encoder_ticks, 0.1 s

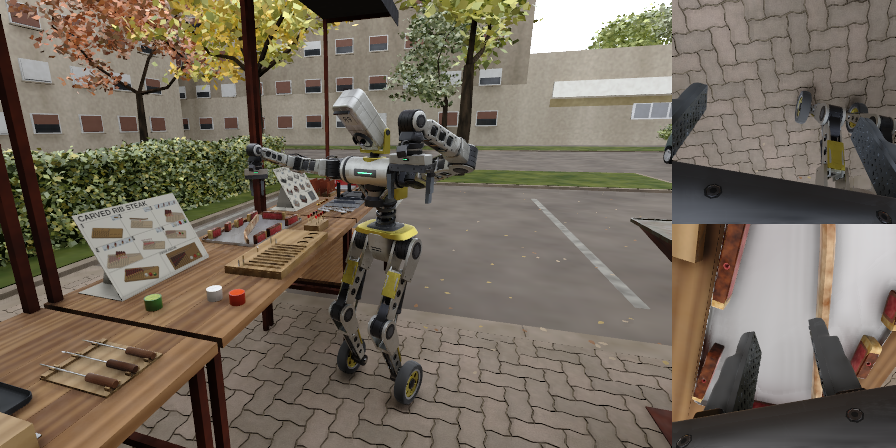R joints 97 100 -78 103 -87 108 -52, 290 -524 208, 0 1 -100, 81 -58 -1, 38. L joints 121 57 -97 70 -80 113 -166, 465 419 323, 0 0 -100, 0 -100 0, 110. Torso joints 393. Base. Camera 1381 937 518, -73 -63 -26, -65 76 -1
3148,3189,1155,3216,1063,3277,1460,38,3423,2700,940,2846,1133,3334,156,110,393,0,0,2048

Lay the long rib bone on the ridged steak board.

3178,3187,1121,3091,1011,3273,1423,38,3411,2704,950,2851,1127,3333,159,110,397,0,0,2048
